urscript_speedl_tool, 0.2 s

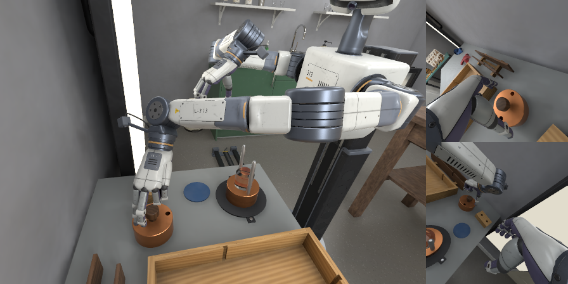R 24 262 636, 0 100 -1, -90 0 -44, 71, tips 15 4 124, 21 89 125, 4 90 126, -12 90 122, -28 92 108. L -130 420 367, 0 100 1, 15 -1 99, 96, tips 15 12 123, 24 -106 124, 6 -106 125, -10 -40 66, -22 -39 59. Camera 529, 4 54 84, 100 -7 0

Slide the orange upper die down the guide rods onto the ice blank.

speedl(in_tool([-0.070, 0.020, -0.017, 0.02, -0.01, 0.14]), a=5) # right
rq_move(67) # right
set_thumb([0.000, 0.000, 0.000]) # right
set_index([0.000, 0.000, 0.000]) # right
set_middle([0.000, 0.000, 0.000]) # right
set_ring([0.000, 0.000, 0.000]) # right
set_little([0.000, 0.000, 0.000]) # right
speedl(in_tool([0.000, 0.000, 0.000, 0.00, 0.00, 0.00]), a=5) # left
rq_move(0) # left
set_thumb([0.000, 0.000, 0.000]) # left
set_index([0.000, 0.000, 0.000]) # left
set_middle([0.000, 0.000, 0.000]) # left
set_ring([0.000, 0.000, 0.000]) # left
set_little([0.000, 0.000, 0.000]) # left
